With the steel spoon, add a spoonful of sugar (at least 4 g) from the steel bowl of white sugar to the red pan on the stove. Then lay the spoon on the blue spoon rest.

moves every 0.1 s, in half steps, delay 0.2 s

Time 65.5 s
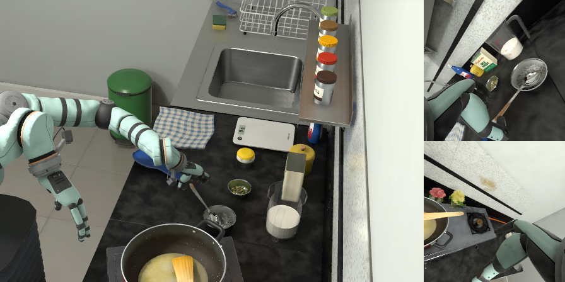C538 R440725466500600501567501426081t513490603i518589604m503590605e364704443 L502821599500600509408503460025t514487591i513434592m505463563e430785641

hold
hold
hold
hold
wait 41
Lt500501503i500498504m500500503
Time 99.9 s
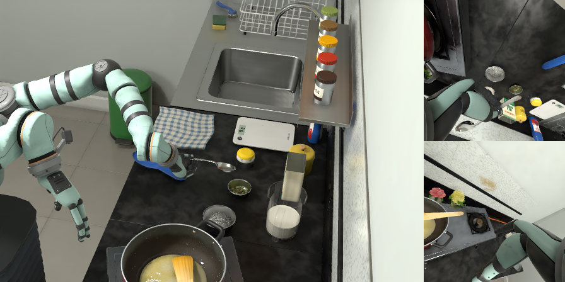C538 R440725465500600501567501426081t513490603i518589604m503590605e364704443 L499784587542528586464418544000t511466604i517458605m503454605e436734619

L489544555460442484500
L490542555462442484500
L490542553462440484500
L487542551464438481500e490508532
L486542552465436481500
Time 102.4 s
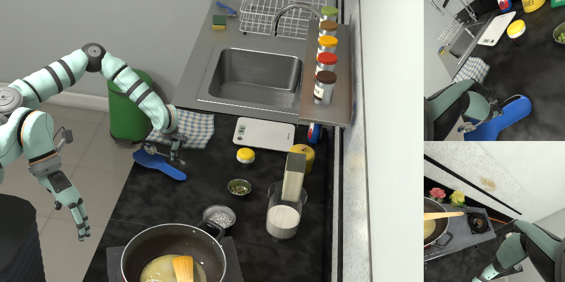C538 R440725466500600501567501426081t513490603i518589604m503590605e365704443 L485829642489597477461475411000t512466604i518458605m503454605e419745659

L496496495
hold
hold
L498504499504494505500t508473485
L496514499507490510500
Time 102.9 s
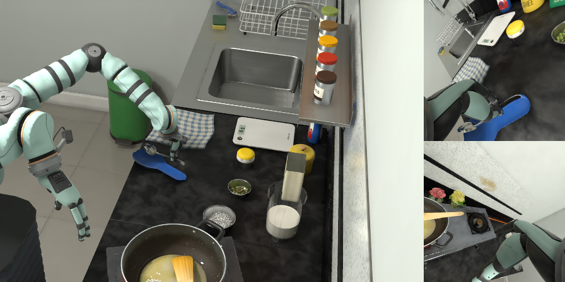C538 R440725466500600501567501426081t513490603i518589604m503590605e365704443 L485829642489597477461475411000t512466604i518458605m503454605e419745659

L494522500508488512500
L492528500508486512500
L492526500507490509500
L494524500504494505500
L496516499503496503500
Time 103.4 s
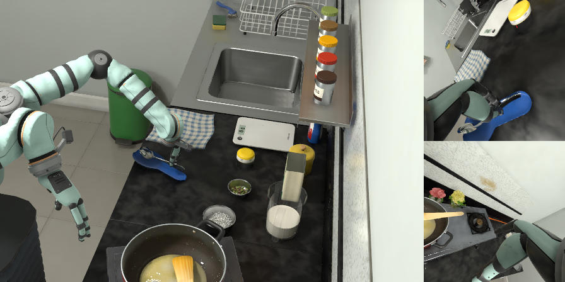C538 R441725466499600501567501426081t513490603i518589604m503590605e365704443 L483836642482597481473477406000t513466604i518458605m503454605e425748653

L498510499
L498504501
hold
hold
L498498499t505479491i498515493m501508496
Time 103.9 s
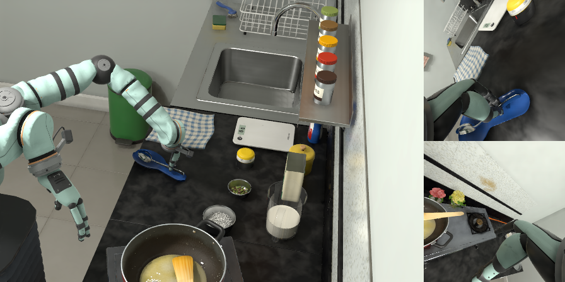C538 R440725466500600501567501426081t513490603i518589604m503590605e364704443 L483839642480596482476478406000t513466604i518458605m503455605e427750651

L498500499t502492498i499505498m500503499
L498500499t500501500i500499500m500499500
Lt500501500
Lt500501499i500498499m500498499
L498496501t500502499i500498499m500498499
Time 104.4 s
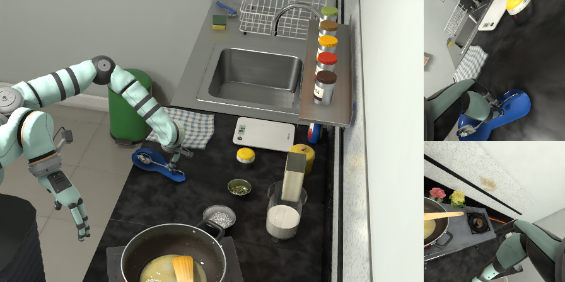C538 R440725466500600501567501426081t513490603i518589604m503590605e364704443 L483840642480596482475478406001t512468605i518456606m504453605e427751651

Lt501505500i500493500m500494500
Lt501512500i500485500m500487500
Li500488500m500490500
Lt500506500i500493500m500494500
Lm500500501
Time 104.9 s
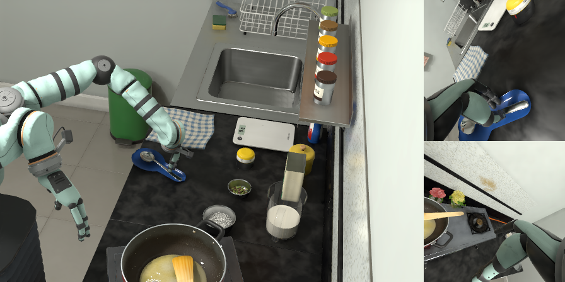C538 R440725466500600501567501426081t513490603i518589604m503590605e364704443 L483840642480596482475478406021t513477604i518444605m503442605e427751651

hold
Lm500501500
L498488499t500506500i500494500m500494500
L498476499t500512500i500488500m500488500
L496456499t500515500i500486500m500486500
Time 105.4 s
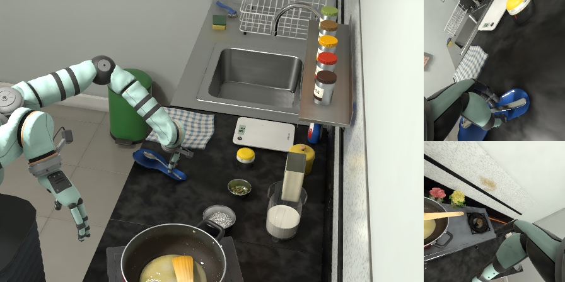C538 R440725466499600501567501426081t513490603i518589604m503590605e364704443 L483839642480596482475478406026t513480604i518441605m503441605e427750651

L494438500
L485422500
L475410499
L464408498m500499500
L456414498
